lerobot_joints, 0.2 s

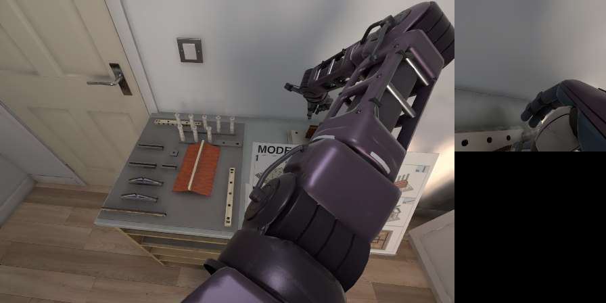R joints 23 111 -78 83 67 -42 104, 150 -717 142, -7 -5 -100, -20 -98 6, 25, tips 12 21 105, 20 58 106, 6 59 106, -8 34 55, -18 33 50. Torso joints 748. Base. Head -56 50. Camera 92 -68 614, 36 -53 -77, -83 -56 0
{"j1.pos": 22.7, "j2.pos": 111.3, "j3.pos": -78.4, "j4.pos": 82.6, "j5.pos": 66.9, "j6.pos": -41.7, "j7.pos": 104.4, "grip.pos": 31, "thumb_x.pos": 12.3, "thumb_y.pos": 20.8, "thumb_z.pos": 105.1, "index_x.pos": 19.6, "index_y.pos": 58.0, "index_z.pos": 105.7, "middle_x.pos": 5.5, "middle_y.pos": 58.5, "middle_z.pos": 105.6, "ring_x.pos": -7.9, "ring_y.pos": 34.1, "ring_z.pos": 55.0, "little_x.pos": -18.1, "little_y.pos": 32.6, "little_z.pos": 50.0, "t1.pos": 747.9, "forward.pos": 0.0, "left.pos": 0.0, "turn_left.pos": 0.0, "pan.pos": -56.2, "tilt.pos": 50.2}

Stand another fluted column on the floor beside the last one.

{"j1.pos": 23.2, "j2.pos": 111.6, "j3.pos": -73.7, "j4.pos": 91.1, "j5.pos": 58.8, "j6.pos": -44.5, "j7.pos": 108.4, "grip.pos": 30, "thumb_x.pos": 12.4, "thumb_y.pos": 21.3, "thumb_z.pos": 105.1, "index_x.pos": 19.6, "index_y.pos": 58.0, "index_z.pos": 105.7, "middle_x.pos": 5.5, "middle_y.pos": 57.7, "middle_z.pos": 105.6, "ring_x.pos": -7.9, "ring_y.pos": 34.2, "ring_z.pos": 54.5, "little_x.pos": -17.9, "little_y.pos": 32.6, "little_z.pos": 50.0, "t1.pos": 747.9, "forward.pos": 0.0, "left.pos": 0.0, "turn_left.pos": 0.0, "pan.pos": -56.0, "tilt.pos": 50.2}
